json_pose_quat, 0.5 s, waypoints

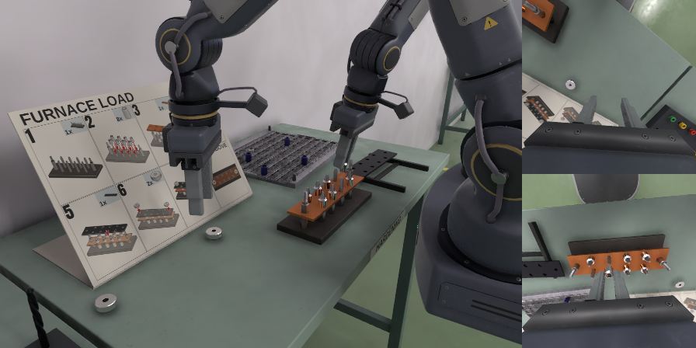R 357 -42 117, 21 -2 -98, 8 100 0, 16. L 459 292 146, 0 0 -100, -40 92 0, 44. Base. Camera 100 716 418, 47 -79 -39, -86 -51 -1
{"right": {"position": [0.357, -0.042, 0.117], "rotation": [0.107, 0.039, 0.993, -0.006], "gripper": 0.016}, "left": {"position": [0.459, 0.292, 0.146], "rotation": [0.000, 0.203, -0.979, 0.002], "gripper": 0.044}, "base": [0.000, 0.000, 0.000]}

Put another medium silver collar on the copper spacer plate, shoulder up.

{"right": {"position": [0.354, -0.042, 0.108], "rotation": [0.105, 0.041, 0.994, -0.003], "gripper": 0.000}}
